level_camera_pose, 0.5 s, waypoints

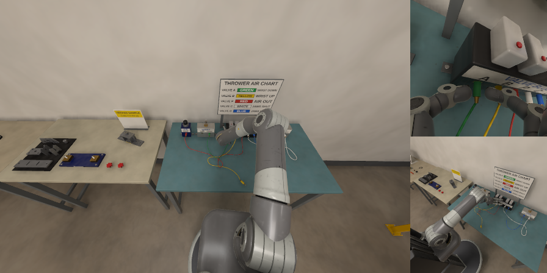R 215 861 777, 35 64 69, 88 -47 -1, 20, tips 0 -23 159, 30 125 157, 0 20 161, -30 125 157. Base. Head 6 49. Camera 918, 0 75 66, 100 0 0
R554715444535564569588453499020t500500500i500500500m500500500r500500500 B500500500 E500500

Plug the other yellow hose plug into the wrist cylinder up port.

R553713442535564569588453499021t500500499i500501500m500501500r500501500 E499500
